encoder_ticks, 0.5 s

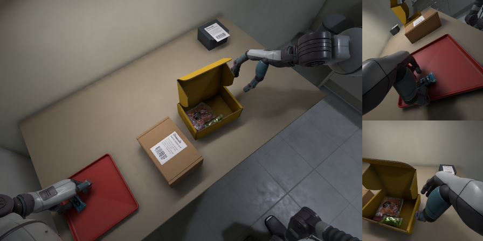R joints 67 54 -53 123 40 -63 83, 679 -124 148, 7 50 -86, 98 -19 -3, 61, tips 22 17 153, 30 99 155, 6 99 155. L joints 74 50 -36 42 95 -93 -101, 726 615 10, -1 -1 -100, -13 99 0, 30, tips 24 -23 135, 24 -93 136, 9 -54 93. Torso joints 470. Base. Camera 413 336 776, 38 -24 -89, -61 -79 -4
2813,2665,1444,3445,2507,1329,2997,61,22,17,153,30,99,155,6,99,155,2885,2620,1643,2530,3128,991,895,30,24,-23,135,24,-93,136,9,-54,93,470,0,0,2048

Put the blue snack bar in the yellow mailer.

2815,2662,1443,3443,2507,1327,2996,61,22,18,153,30,98,155,6,98,155,2885,2610,1642,2513,3124,995,883,22,24,-27,133,26,-83,135,9,-54,93,470,0,0,2048
